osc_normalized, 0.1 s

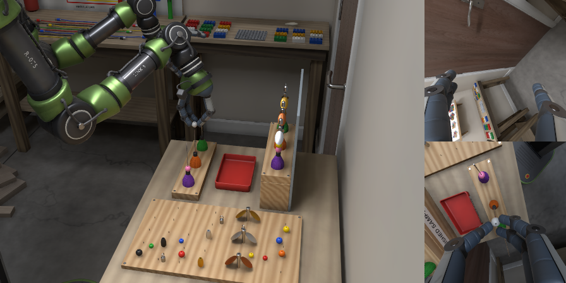R 541 -84 159, -4 4 -100, -66 75 5, 6, tips 0 -12 145, 12 14 147, -12 8 146. L 642 221 226, 83 0 -56, -56 0 -83, 126, tips 0 75 145, 12 -74 147, -12 -74 147. Base. Camera 126 -1176 826, 33 78 -53, 92 -40 -1

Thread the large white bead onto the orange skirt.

[0.000, 0.000, 0.000, 0.000, 0.000, 0.000, 0.96, 0.000, 0.000, 0.000, 0.000, 0.000, 0.000, 0.000, 0.000, 0.000, 0.000, 0.000, 0.000, 0.000, 0.000, 0.000, -1.00, 0.000, 0.000, 0.000, 0.000, 0.000, 0.000, 0.000, 0.000, 0.000, 0.000, 0.000, 0.000]
